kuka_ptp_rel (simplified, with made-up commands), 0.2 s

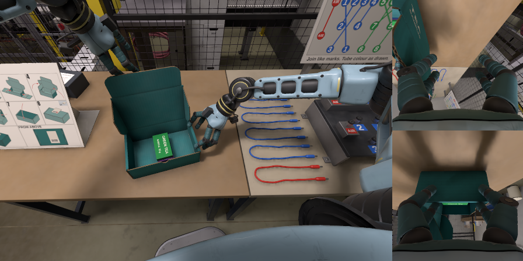R joints 96 57 -117 109 -62 42 32, 440 -117 76, 1 60 -80, -100 1 -1, 73, tips 19 -45 131, 19 45 131, -19 46 131, -19 -45 131. L joints 115 25 -105 73 -65 65 49, 605 52 291, 29 -35 -89, 96 11 27, 73, tips 19 45 131, 19 -45 131, -19 -45 131, -19 45 131. Torso joints 676. Base. Camera 121 -19 567, 56 -16 -81, -28 -96 0

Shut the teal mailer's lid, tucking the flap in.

R: GRIP(73.5)
